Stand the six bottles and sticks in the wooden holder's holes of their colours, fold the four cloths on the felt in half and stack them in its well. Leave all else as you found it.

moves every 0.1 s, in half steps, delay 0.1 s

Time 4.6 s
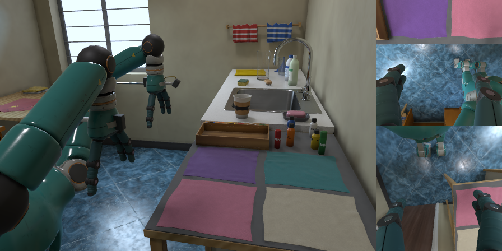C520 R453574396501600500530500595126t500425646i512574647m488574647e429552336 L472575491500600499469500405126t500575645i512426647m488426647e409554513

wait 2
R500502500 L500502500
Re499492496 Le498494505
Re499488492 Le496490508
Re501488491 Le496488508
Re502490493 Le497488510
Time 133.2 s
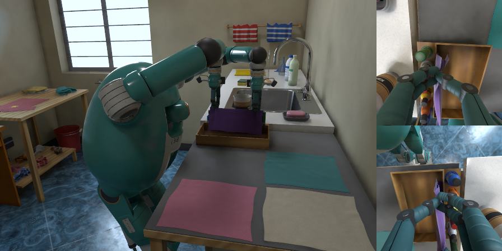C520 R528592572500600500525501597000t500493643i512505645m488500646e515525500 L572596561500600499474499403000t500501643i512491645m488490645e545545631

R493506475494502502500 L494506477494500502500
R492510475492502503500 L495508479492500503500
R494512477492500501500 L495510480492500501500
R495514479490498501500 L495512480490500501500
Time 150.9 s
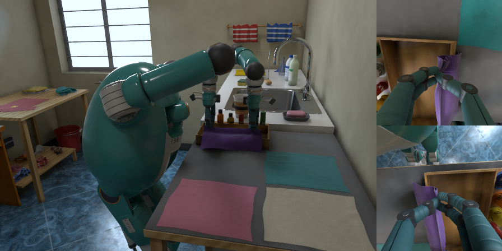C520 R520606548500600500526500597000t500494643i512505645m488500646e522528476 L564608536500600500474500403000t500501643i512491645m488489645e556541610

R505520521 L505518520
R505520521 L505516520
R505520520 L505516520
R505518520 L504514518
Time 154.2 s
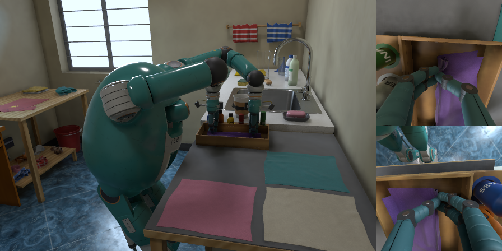C520 R525618566498600494526507596000t500494643i512505645m488500646e520540498 L568619553497599488475488404000t500502643i512491646m488489645e546545629

R500492500t500487502i500513501m500518501 L500492500t500518502i500490501m500492501
R500486500m500513501 L500486500502500499500t500513502i500492501
R499478498502500499500i500504500m500506500e499482492 L499478498504500499500t500505501
R499472498504500499500t500499500e499476485 L499472498506500498500i500499500
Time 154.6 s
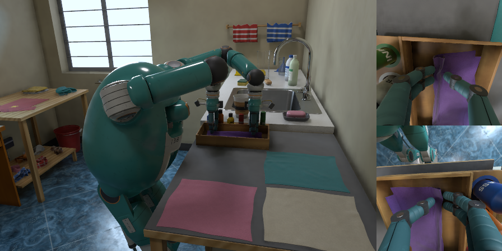C520 R525616566498600494526507596019t500481645i512517646m488517646e520538498 L568617553497599489475489404020t500519645i512482647m488482646e546543628

R501464497506500498500e500476483 L499466496508500497500
R499462496506500500500e502478480 L498462494510500499500
R499458492504500501500 L499458492510500499500
R499456490504500499500 L499456490508500497500
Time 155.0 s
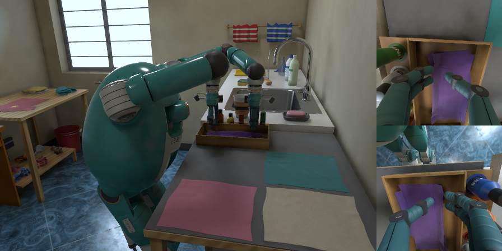C520 R524608565499600498526502597020t500481645i512518646m488518646e520533493 L568609552499600495474495403021t500520646i512482647m488482646e548540625

R499460490m500499500 L499460490506500498500
R497468491502500499500 L497466491506500498500
R498482494 L498482494
hold
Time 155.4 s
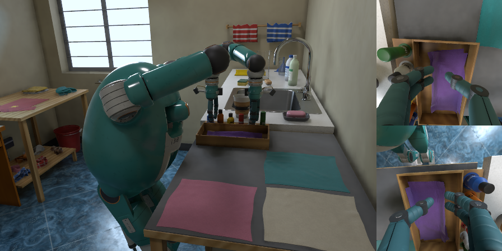C520 R524600563500600500526500597020t500481645i512518646m488518646e520529490 L567601550501600500474500403021t500520646i512482647m488482646e549537622

R500500500 L500500500
hold
R499500498t500495500i500505500m500505500 Lt500504500i500496500m500496500
R501498489500496500500t500487500i500513500m500514500 L504498494500496500500t500512500i500487500m500487500
R503496478500492500500t500486500i500515500m500515500 L507496489500492500500t500514500i500486500m500486500
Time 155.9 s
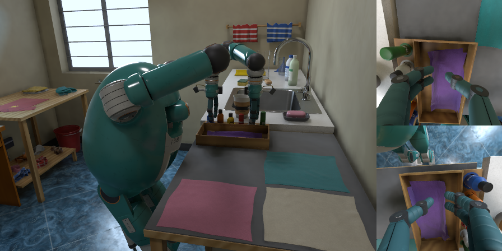C520 R524600562500600500525500597024t500478645i512520646m488520646e520529489 L567600550500600500475500403025t500522646i512480647m488480646e549537622

R505494471500490500500 L508494487500490500500i500489500
R505494466500490500500 L509494484500490500500
R505492460501488502500e504490463 L511492482500488500500
R506492456501486502500 L512492479500486500500
